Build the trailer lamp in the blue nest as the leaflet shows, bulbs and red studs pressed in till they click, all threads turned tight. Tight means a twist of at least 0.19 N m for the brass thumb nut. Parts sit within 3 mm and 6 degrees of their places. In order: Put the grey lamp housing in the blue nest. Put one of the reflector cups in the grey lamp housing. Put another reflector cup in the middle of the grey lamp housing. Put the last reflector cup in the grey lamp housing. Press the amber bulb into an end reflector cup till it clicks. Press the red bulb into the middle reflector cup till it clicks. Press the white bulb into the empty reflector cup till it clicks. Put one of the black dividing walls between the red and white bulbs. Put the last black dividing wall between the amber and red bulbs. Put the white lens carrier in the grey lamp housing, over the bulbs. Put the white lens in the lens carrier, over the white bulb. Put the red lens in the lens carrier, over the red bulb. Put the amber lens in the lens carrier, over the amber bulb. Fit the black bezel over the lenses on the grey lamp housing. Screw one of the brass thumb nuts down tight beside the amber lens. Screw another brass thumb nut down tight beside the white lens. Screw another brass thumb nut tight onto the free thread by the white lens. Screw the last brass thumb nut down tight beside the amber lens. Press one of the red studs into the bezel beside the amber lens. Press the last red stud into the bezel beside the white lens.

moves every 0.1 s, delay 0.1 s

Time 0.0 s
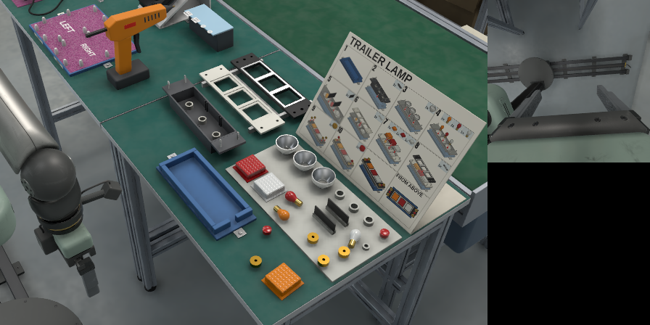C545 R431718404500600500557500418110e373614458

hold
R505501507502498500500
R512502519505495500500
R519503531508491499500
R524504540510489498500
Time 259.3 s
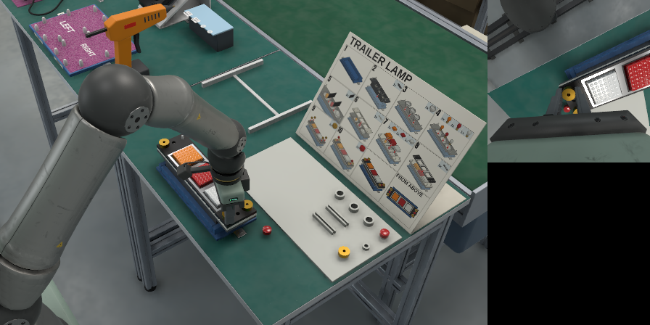C545 R495755465500600500476500597024e458631413

hold
hold
R500501500500522500500
R500501500500544500500
R500501500500550500500
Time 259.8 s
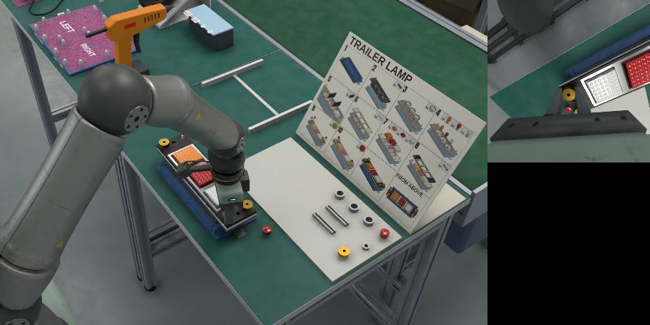C545 R495755465500600500490500599024e457631414

R500501501501551500500
R500501501500552500500
R500501501500552500500
R500501501500551500500e486500514
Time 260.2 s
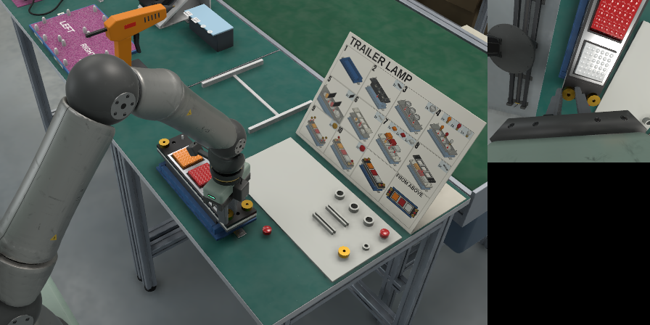C545 R495755465500600500563500578024e452631419

R500501500500551500500
R500501500500551500500
R500501500500552500500
R500501500500552500500
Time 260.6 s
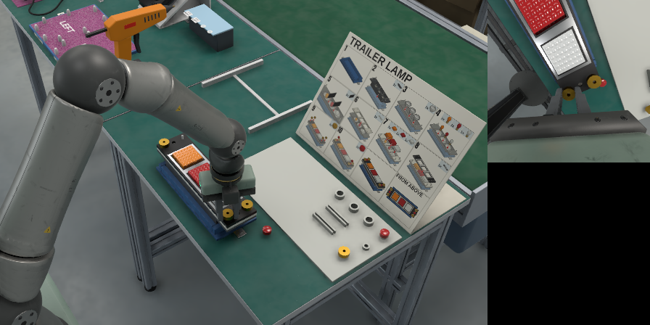C545 R495755465500600500600500501024e445631426

R500501500500551500500
R500501500500551500500e486504514
R500501500500551500500
R500501500500551500500
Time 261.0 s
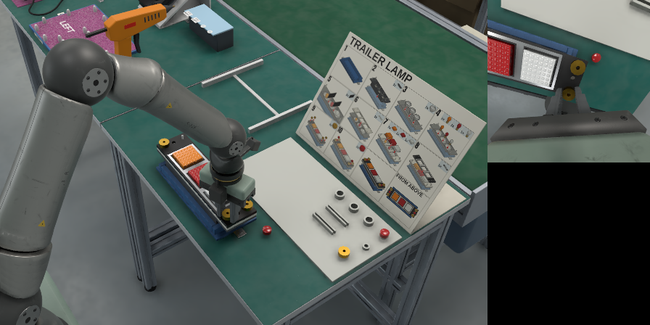C545 R495755465500600500578500437024e441632430

R500501500500551500500
R500501500500551500500
R500501500500551500500
R500501500500551500500e485508516
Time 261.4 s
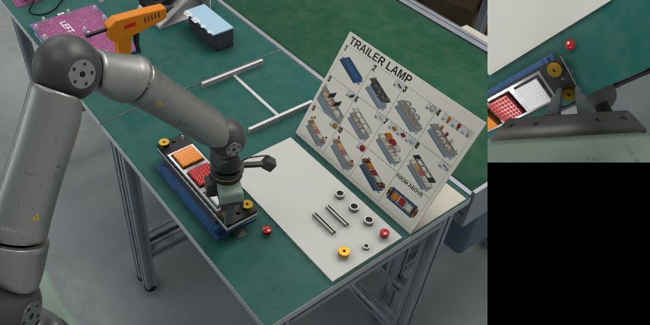C545 R495755465500600500510500401024e436634436

R500501500500551500500
R500501500500551500500
R500501500500551500500
R500501500500551500500
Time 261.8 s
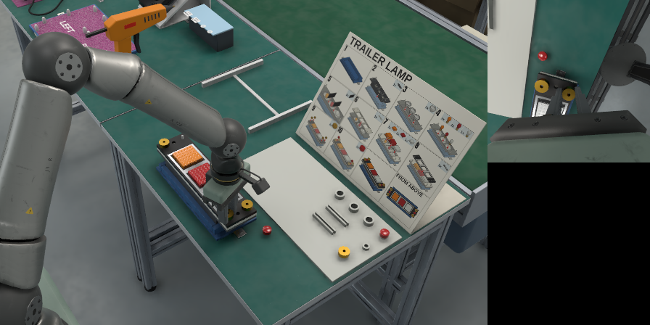C545 R495755465500600500437500422024e430637442

R500501500500551500500
R500501500500551500500e486513516
R500501500500547500510
R500501500500528500500
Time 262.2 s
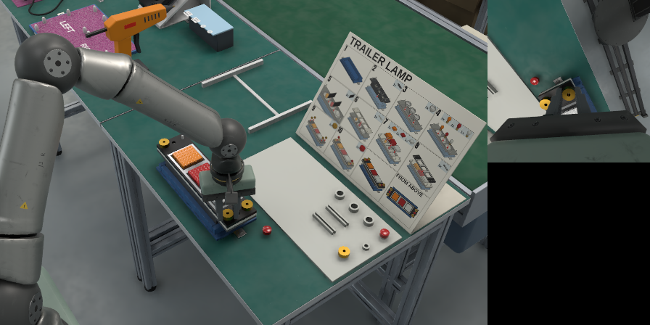C545 R495755465500600500400500490024e424642449

R500501500500509500500
hold
R500500500500496500500
R500500500500477500500
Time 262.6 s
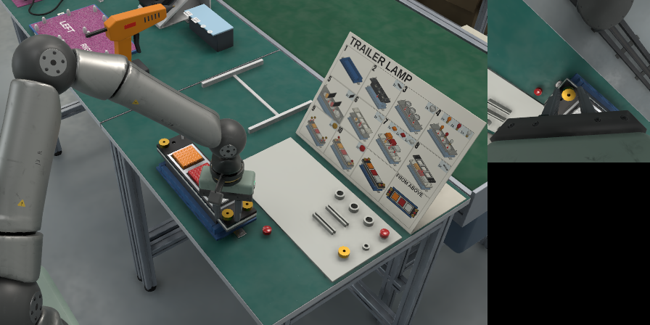C545 R495755465500600500401500516034e423644451

R500500500500456500500
R500500500500447500500
R500500500500446500500
R500500500500446500500e512491487
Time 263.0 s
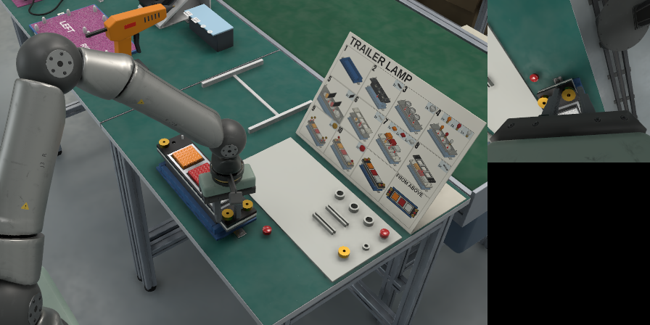C545 R495755465500600500413500451034e429638444

R500499500500446500500
R500500500500446500500
R501500500500446500500
R500500500500447500500
